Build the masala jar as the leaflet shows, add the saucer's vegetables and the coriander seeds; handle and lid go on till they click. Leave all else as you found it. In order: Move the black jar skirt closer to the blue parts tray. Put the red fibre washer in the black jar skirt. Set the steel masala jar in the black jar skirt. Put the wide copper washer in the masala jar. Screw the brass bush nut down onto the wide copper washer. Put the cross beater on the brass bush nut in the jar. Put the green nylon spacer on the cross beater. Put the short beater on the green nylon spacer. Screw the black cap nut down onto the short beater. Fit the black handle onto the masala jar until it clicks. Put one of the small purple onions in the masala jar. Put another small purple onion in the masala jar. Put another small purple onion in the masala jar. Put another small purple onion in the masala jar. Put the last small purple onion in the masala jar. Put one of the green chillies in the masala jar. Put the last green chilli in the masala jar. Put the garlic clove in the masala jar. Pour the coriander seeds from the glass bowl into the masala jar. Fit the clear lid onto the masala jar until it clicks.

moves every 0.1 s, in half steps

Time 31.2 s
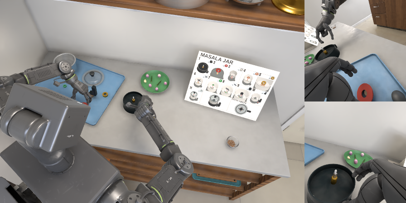C556 R495753412465588531551490585051t512508605i520571605m505571605r491534555l482533550e531709310 L415757421489596476404496528068t513501604i520420606m505420605r492466556l482467550e358687385

R538536443522562547500
R533532447519556542500
R526528457518546534500
R519520469513530523500
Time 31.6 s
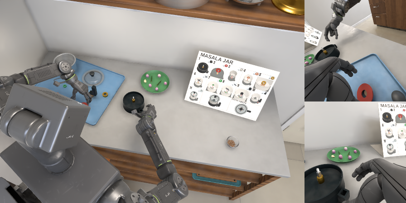C556 R501758405458575552576498565051t512508605i520571605m505571605r491534555l482533550e527721296 L415757421489596476404496528068t513501604i520420606m505420605r492466556l482467550e358687385

hold
R505504491503508505500 L501498497
hold
hold
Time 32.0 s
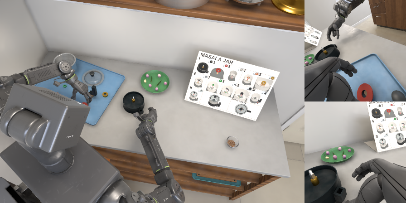C556 R502759403458571557581500559051t512508605i520571605m505571605r491534555l482533550e525724292 L415757421489596476404496528068t513501604i520420606m505420605r492466556l482467550e358687385

hold
L499518498t500497500i500501500m500502500
L500536500t500494500i500504500m500505500
L502550499e520532500
